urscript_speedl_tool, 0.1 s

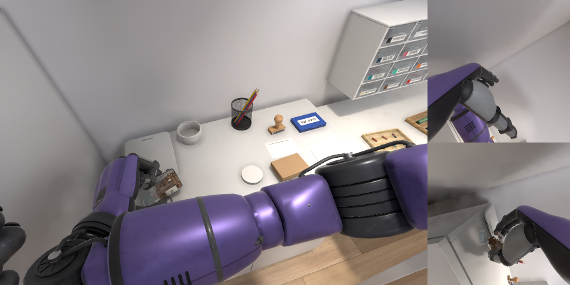R -198 541 336, 42 74 52, -52 -27 81, 59, tips 27 38 218, 42 122 219, 11 123 219, -18 75 98, -39 73 89. L -108 136 5, 50 -14 86, 86 0 -50, 168, tips 26 18 216, 37 -182 218, 7 -183 219, -22 -184 213, -49 -181 180. Camera 595, -5 73 68, 100 6 0

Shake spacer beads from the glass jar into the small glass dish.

speedl(in_tool([-0.015, 0.003, 0.027, 0.08, 0.73, 0.12]), a=5) # right
rq_move(189) # right
set_thumb([0.000, 0.000, 0.000]) # right
set_index([0.000, 0.000, 0.000]) # right
set_middle([0.000, 0.000, 0.000]) # right
set_ring([0.000, 0.000, 0.000]) # right
set_little([0.000, 0.000, 0.000]) # right
speedl(in_tool([0.000, -0.001, 0.000, 0.00, 0.00, 0.00]), a=5) # left
rq_move(0) # left
set_thumb([0.000, 0.000, 0.000]) # left
set_index([0.000, 0.000, 0.000]) # left
set_middle([0.000, 0.000, 0.000]) # left
set_ring([0.000, 0.000, 0.000]) # left
set_little([0.000, 0.000, 0.000]) # left
